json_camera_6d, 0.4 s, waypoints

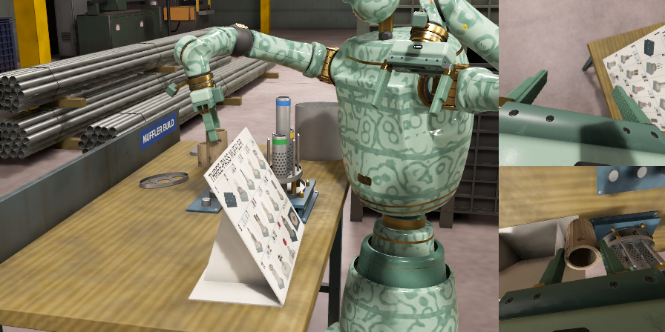R -87 -83 1598, 26 94 24, 12 -27 96, 54. L 287 -112 1157, -35 93 -13, -73 -18 66, 110. Base. Camera 602, -1 -96 -28
{"right": {"position": [-0.087, -0.083, 1.598], "rotation": [-0.960, 0.216, 0.178, 0.116, -0.272, 0.955], "gripper": 0.054}, "left": {"position": [0.287, -0.112, 1.157], "rotation": [-0.591, -0.324, -0.739, -0.729, -0.178, 0.661], "gripper": 0.110}, "base": [0.000, 0.000, 0.000]}

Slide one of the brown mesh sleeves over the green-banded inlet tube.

{"right": {"position": [-0.025, -0.158, 1.612], "rotation": [-0.863, 0.366, -0.349, -0.449, -0.238, 0.861], "gripper": 0.050}, "left": {"position": [0.287, -0.113, 1.157], "rotation": [-0.590, -0.325, -0.739, -0.729, -0.178, 0.661], "gripper": 0.110}, "base": [0.000, 0.000, 0.001]}
